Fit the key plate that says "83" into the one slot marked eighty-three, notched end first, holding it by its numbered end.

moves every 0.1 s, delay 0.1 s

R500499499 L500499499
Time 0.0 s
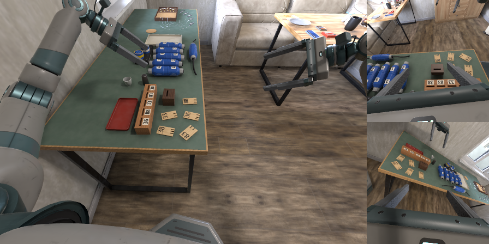C550 R579583382425555537514458590128e640590284 L462583412573567511511504401128e386578334

R500496499 L500496499
R500490499e499491502 L500489499e503491502
R500480499e499482502 L500480499e503482502
R500471498e499473503 L500470498e503473502
R500466498e499469503 L500466498e503469503
R500467498e498470503 L500467498e503470502
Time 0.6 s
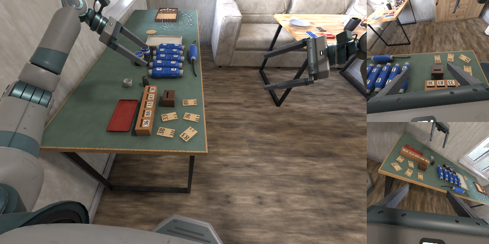C550 R579582382425555537514458590128e640589284 L462582412573567511511504401128e386577334

R500469499e498470502 L500469499e503470502
R500472499e498472501 L501472499e503472501
R500478499e498476500 L501478499e502476500
hold
hold
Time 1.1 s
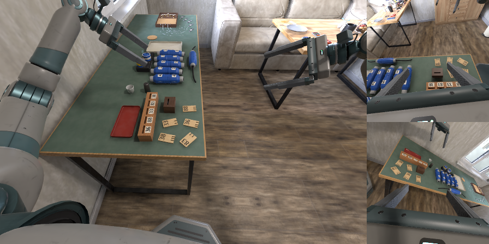C550 R579582382425555537514458590128e640589284 L462582412573567511511504401128e386577335

hold
hold
hold
hold
L505502493500499500500
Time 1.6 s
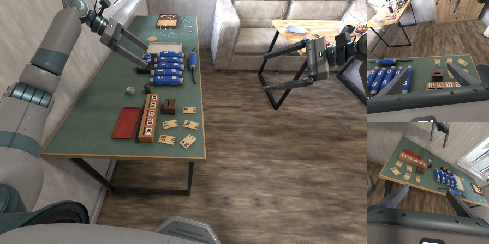C550 R579583382425555537514458590128e640590284 L462583412573567511511504401128e386578334

L512507486499498499500
L521516476498496498500
L529522468498493497500
L534529459497491496500
L537534454497488495500
